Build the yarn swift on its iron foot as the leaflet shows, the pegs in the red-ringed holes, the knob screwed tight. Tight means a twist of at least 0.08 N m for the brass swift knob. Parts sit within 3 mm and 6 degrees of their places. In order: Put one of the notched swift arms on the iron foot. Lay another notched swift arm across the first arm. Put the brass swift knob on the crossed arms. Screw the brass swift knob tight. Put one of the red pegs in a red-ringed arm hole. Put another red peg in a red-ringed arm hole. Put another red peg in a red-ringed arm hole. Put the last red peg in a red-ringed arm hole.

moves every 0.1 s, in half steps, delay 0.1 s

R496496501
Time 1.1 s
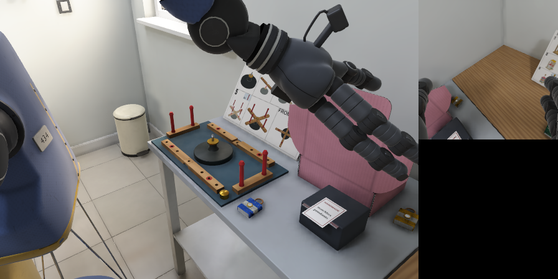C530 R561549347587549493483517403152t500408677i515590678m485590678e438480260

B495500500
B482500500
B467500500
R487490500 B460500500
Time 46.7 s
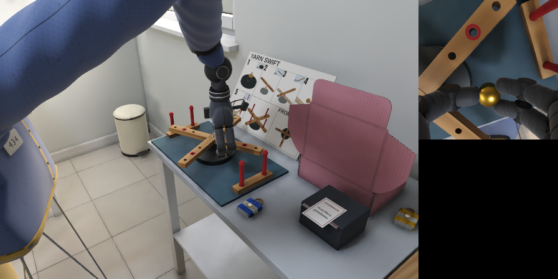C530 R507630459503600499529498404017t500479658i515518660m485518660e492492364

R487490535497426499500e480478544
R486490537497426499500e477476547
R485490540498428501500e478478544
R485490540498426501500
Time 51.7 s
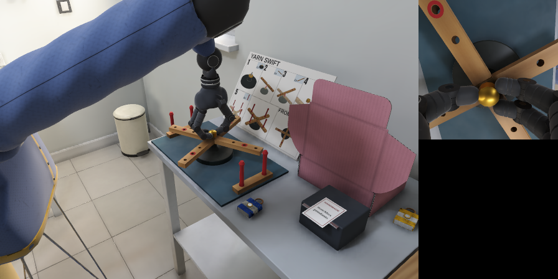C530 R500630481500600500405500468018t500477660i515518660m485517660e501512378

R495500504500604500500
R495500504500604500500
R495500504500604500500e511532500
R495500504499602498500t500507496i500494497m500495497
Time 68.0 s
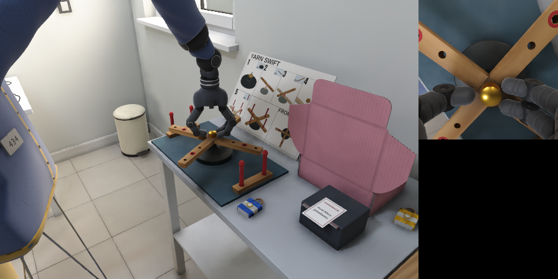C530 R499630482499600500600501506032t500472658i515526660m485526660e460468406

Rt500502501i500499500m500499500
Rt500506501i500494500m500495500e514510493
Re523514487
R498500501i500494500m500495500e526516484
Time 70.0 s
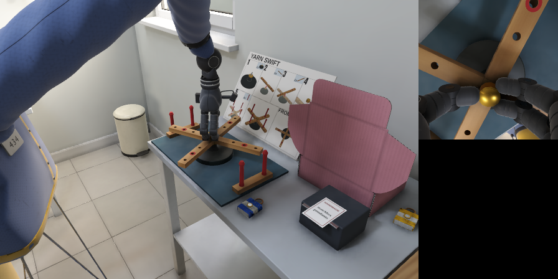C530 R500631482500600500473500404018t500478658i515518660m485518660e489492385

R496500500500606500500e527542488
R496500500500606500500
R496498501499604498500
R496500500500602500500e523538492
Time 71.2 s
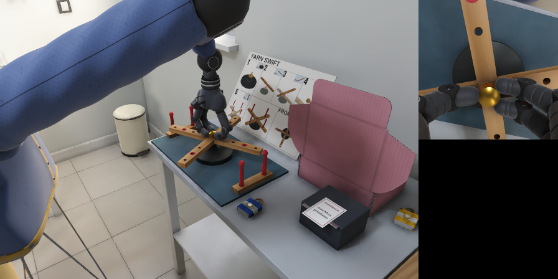C530 R500631481500600500437500578018t500478658i515518660m485518660e501511378

R494500502499602498500e515534499
R494500502498604501500
R494500502498604501500
R494500502500602500500e512532498
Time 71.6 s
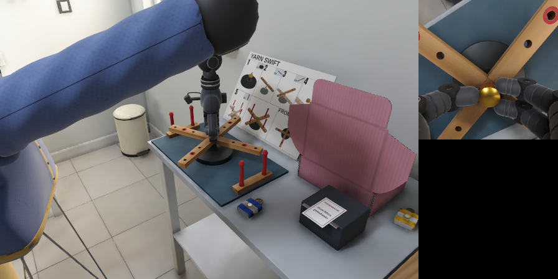C530 R500631481499600500515500599018t500478658i515518660m485519660e505520376

R494500502499604498500
R494500502499596498500e501504502
R496500501500584500500e486464507
R496500501500558500500e481452507
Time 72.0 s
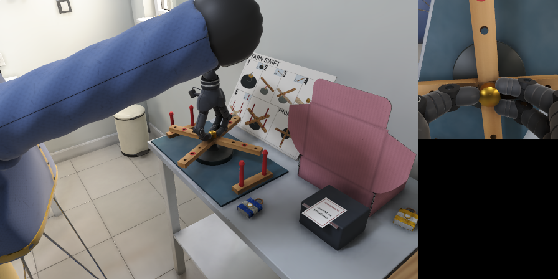C530 R500631481500600500569500572018t500478658i515518660m485519660e505522376

hold
R496500501500506500500
hold
hold
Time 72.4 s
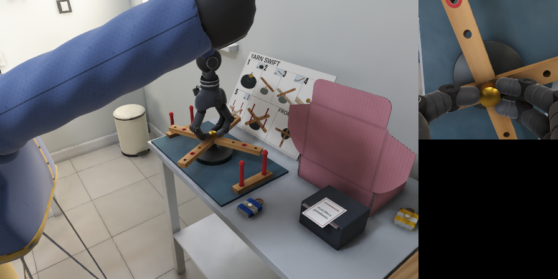C530 R500631481500600501582500558018t500479658i515519660m485519660e503515377

R498498501500500500500
hold
hold
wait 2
R496498501498498501500t500503498i500496498m500497498
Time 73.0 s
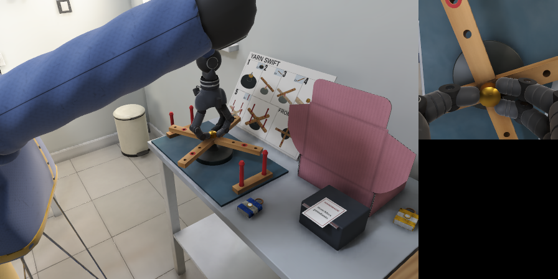C530 R500631481500600501582500557018t500478658i515519660m485519660e503515376

Rt500501500i500499500m500499500
R497498503500498500500t500499500i500501500m500501500
R497496503500498500500t500497500i500503500m500503500
Rt500496500i500504500m500504500
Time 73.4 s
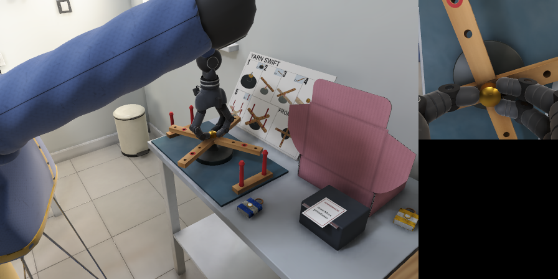C530 R500631481500600501581500558020t500477659i515519661m485520660e503515377

R498498501500494500500t500494501i500507500m500506500
R498498501500476500500t500497500
R498498501500454500500i500503500
R498498501500428500500e488476509
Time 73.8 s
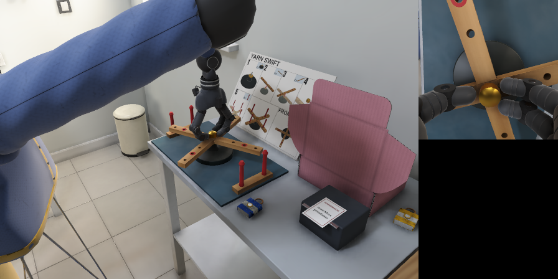C530 R500631481499600500574500568031t500472659i515526661m485526660e502514377

R498498501500408500500
R498496501500400500500
R498498501500398500500e485472512
R498500501500398500500
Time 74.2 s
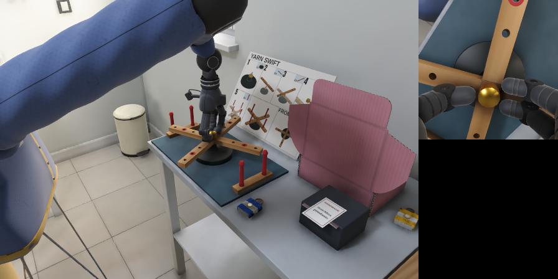C530 R500631481499600500526500596031t500472658i515526661m485526660e500509378

R499496503500398500500e481468513
R498498501500400500500
R498496501500398500500e480466514
R499498503500398500500
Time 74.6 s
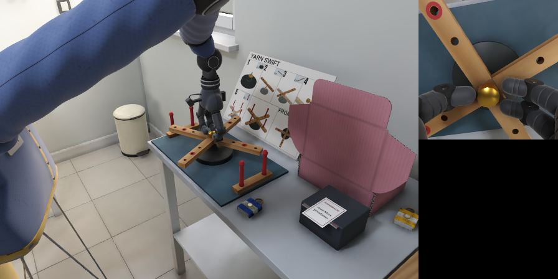C530 R500631481500600500447500585031t500473658i515526661m485526660e495500381

R499496503500396500500e477466517
R498498501500394500500
R498496501500394500500e475466518
R499498503500394500500
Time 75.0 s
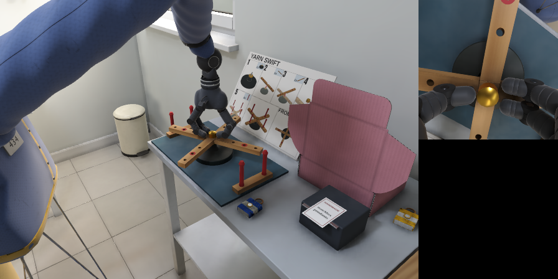C530 R500631481500600500403500525031t500473658i515526661m485526660e489493385

R499498503500394500500e472466521
R498498501500394500500
R496496501500392500500e468466523
R496496501500394500500
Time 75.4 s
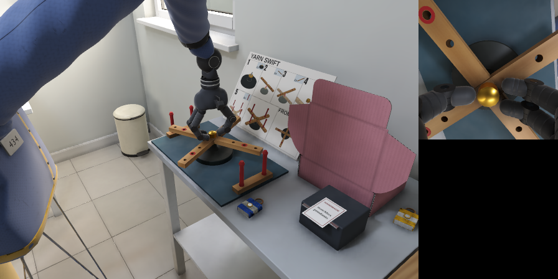C530 R500631482500600499413500450031t500473658i515526661m485526660e483485389

R498498501500394500500e468470523
R498498501501394502500
R496498501501394502500e467472525
R496496501500394500500
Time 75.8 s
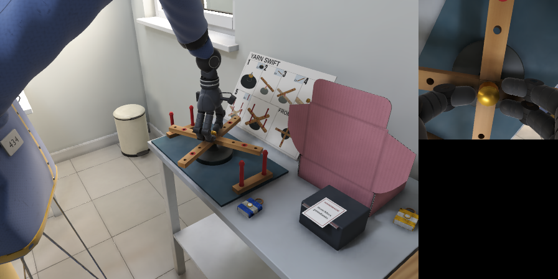C530 R500631482500600500473500404031t500473658i515526661m485526660e475478394

R496498501500394500500
R498498501500394500500e466476530
R498498501501394502500
R496496501501392502500e461476534
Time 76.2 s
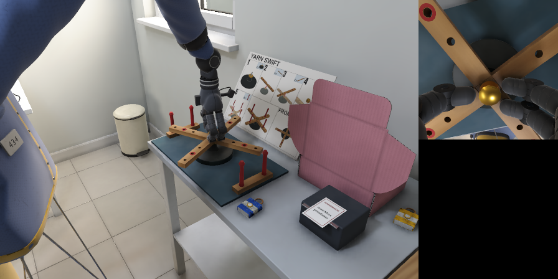C530 R499631482500600500547500412031t500473658i515526661m485526660e467472401

R498496501500392500500
R498496501502390499500
R498498501501398502500e476492522
R497498499500412500500e508506497
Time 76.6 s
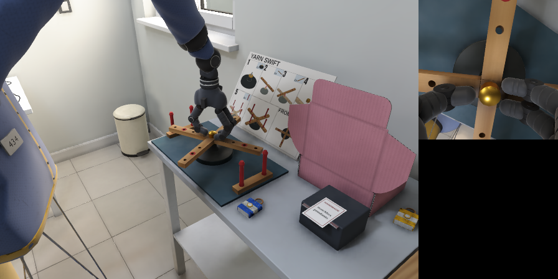C530 R499631482500600500596500471031t500473658i515526661m485526660e459468407

R498498501500436500500e527514481
R500498500500468500500
R498500501
hold
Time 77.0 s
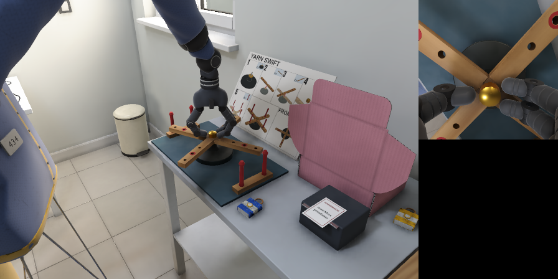C530 R499631482500600500600500508031t500473658i515526661m485526660e462469405

R496496501500500500500
hold
hold
Rt500506500i500494499m500495499e515510494
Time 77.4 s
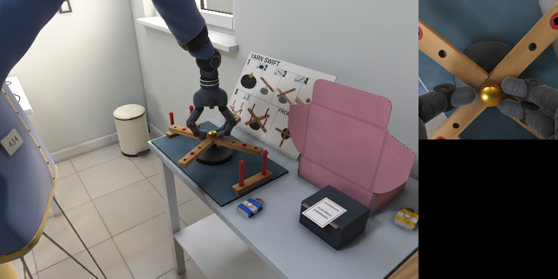C530 R499631482500600500600500509031t500473658i515526661m485526660e462469404

R496500501500502500500e523516487
Rm500495500e525518487
R498500501t500503500i500495500m500495500e523516487
R499498503500502500500t500497500i500495500m500495500e523516487
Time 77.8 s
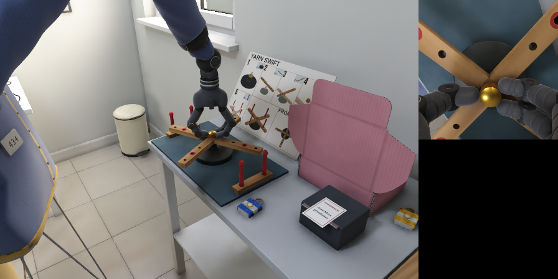C530 R499631482499600500600501508021t500478659i515521660m485522660e466471401

R499500503500504500500i500501500m500499500e527518486
R498500501499516498500t500501499i500499499m500499499e533524479
R496498501499534498500t500505498i500497498m500497498e540530475
R496500501500566500500t500507497i500495498m500496498e560550461
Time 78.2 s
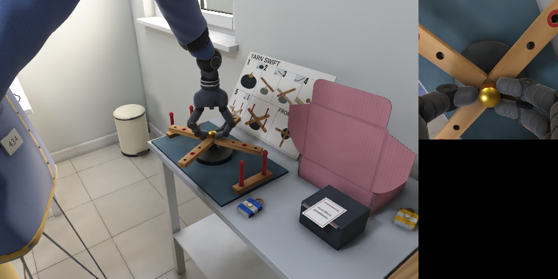C530 R499631482500600500600500500021t500477658i515519660m485520660e472475397

R496498501500594500500m500495498
R496498501500606500500i500495498
R496498501498608501500
R496498501500608500500
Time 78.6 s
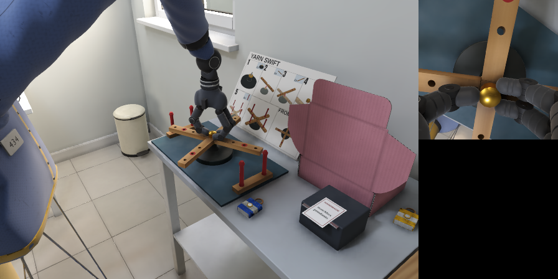C530 R499631482500600501579500439018t500478658i515519660m485519660e482484389

R496498501499608498500
R496498501500606500500
R496498501500604500500e529538487
R496498500500604500500
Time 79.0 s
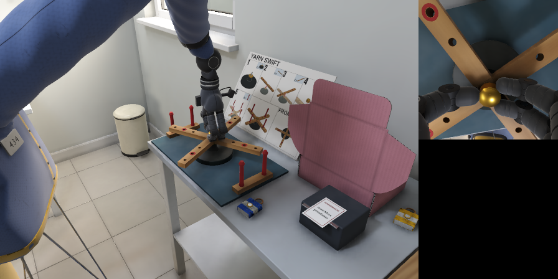C530 R500631482500600501514501401018t500478658i515519660m485519660e489492385

R496498500499604498500
R496498501500604500500t500507497i500494497m500494498e526540490
R494498502500604500500
R494498502500602500500
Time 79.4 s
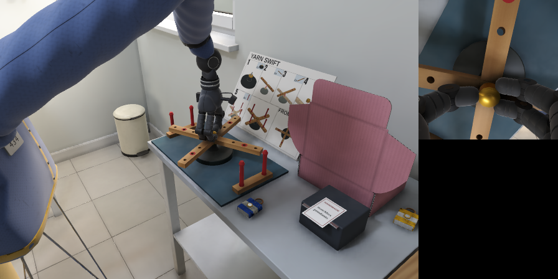C530 R500631482500600500443500418018t500478658i515518660m485518660e494499382

R496498501500604500500e522538490
R496498501499604498500
R494498502499598498500e511522500
R496498501500594500500e508516499
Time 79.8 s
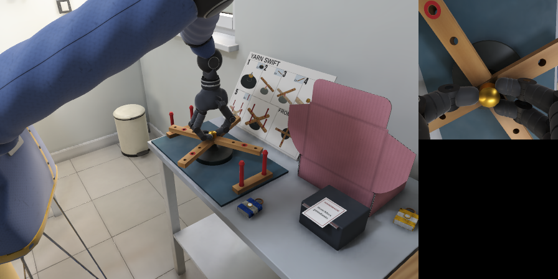C530 R500631481500600500402500479018t500478658i515518660m485518660e498506380

R494498502500592500500
R496498501499596498500
R496498501499602498500e518536496
R494498502500604500500
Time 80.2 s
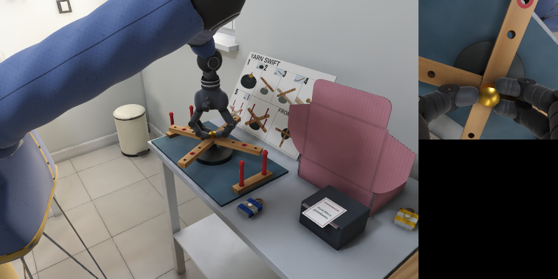C530 R500631481500600500411500546018t500478658i515518660m485518660e501511378

R494498502500604500500
R496498501498602501500e513532500
R494498502497602499500
R494498502497602499500
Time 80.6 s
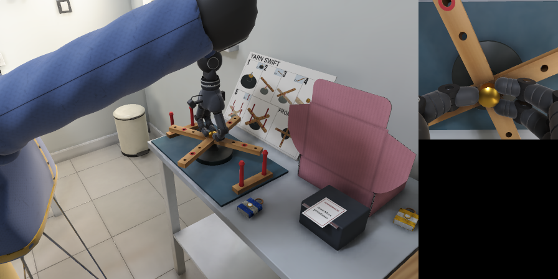C530 R500631481499600500466500594018t500478658i515518660m485518660e504517377

R494498502500604500500e513534495
R496498501500604500500
R496498501499602498500
R496498501499596498500e503512503
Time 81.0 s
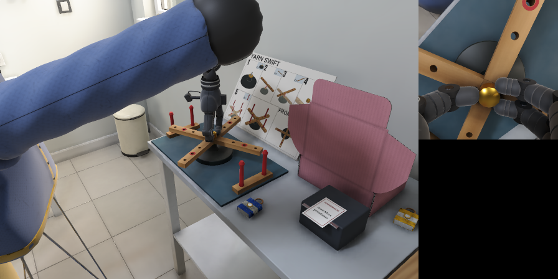C530 R500631481499600500539500592018t500478658i515518660m485519660e506524376

R496498501500584500500e486466509
R496498501498562501500e480448510
R496498501500532500500
R496498501500510500500
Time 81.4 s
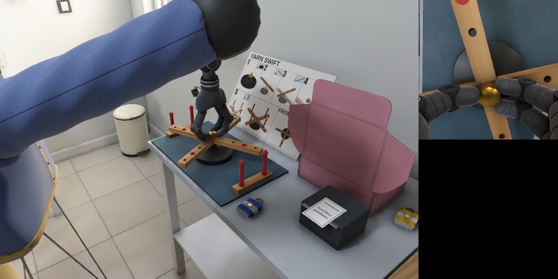C530 R500631481500600500581500559018t500478658i515518660m485519660e503517377

hold
hold
R498496501t500504499i500497499m500496498e496490501
Rt500501500i500499500m500499500e491478503
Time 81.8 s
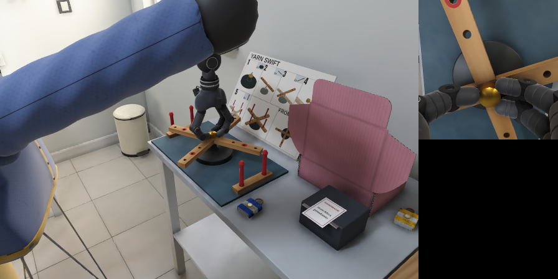C530 R500631481500600500582500558018t500478658i515518660m485519660e503516377

R498496501500498500500t500499500i500501500m500501500e489476506
R498496501500496500500t500497500i500503500m500503500e491480505
Rt500496500i500504500m500504500e495488504
R498496501500494500500t500495500i500507500m500507500
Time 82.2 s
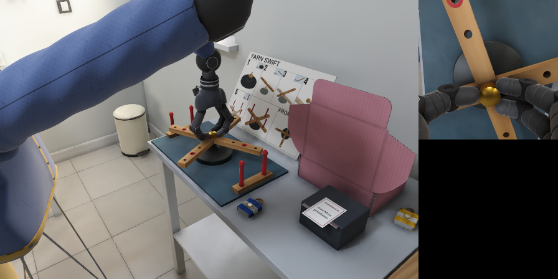C530 R500631481500600500581500559022t500476659i515520660m485521661e501511378

R498496501500478500500t500497500m500505500
R498498501500454500500
R499498503500428500500i500501500e489482510
R499498503500412500500
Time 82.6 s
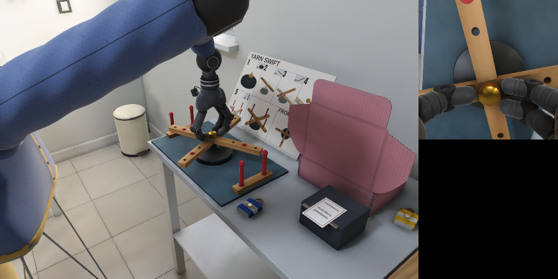C530 R500631481500600500565500576031t500473659i515526660m485526661e500509378

R496498501500406500500
R498498501500408500500
R500498500500408500500
R498496501500402500500
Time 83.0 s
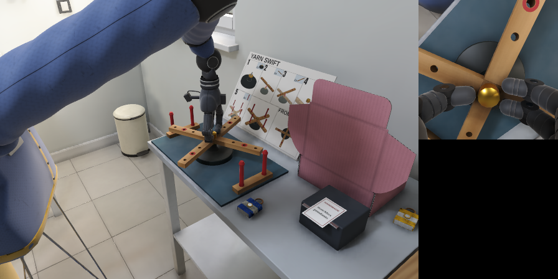C530 R500631481500600500504500600032t500472659i515526660m485526661e497504380

R498496501498398501500
R497498503500396500500e480470516
R499498503500394500500
R498496501500396500500e477466517
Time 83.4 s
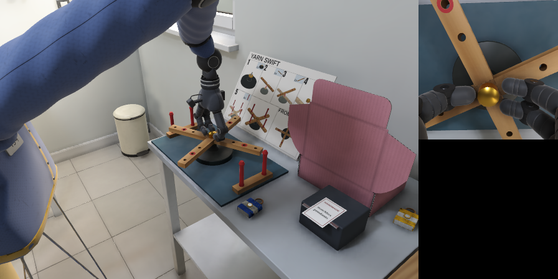C530 R500631481500600500436500577032t500472659i515526660m485526661e493497383

R498498501500396500500
R499498503500394500500e473466519
R499498503500394500500
R497496503500396500500e472466521
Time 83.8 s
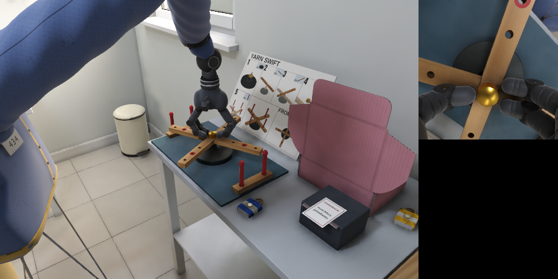C530 R500631482500600500401500511032t500472659i515526660m485526661e487490386

R498496501500396500500
R498498501500396500500e470468524
R496498501500394500500
R497498503500396500500e469472524
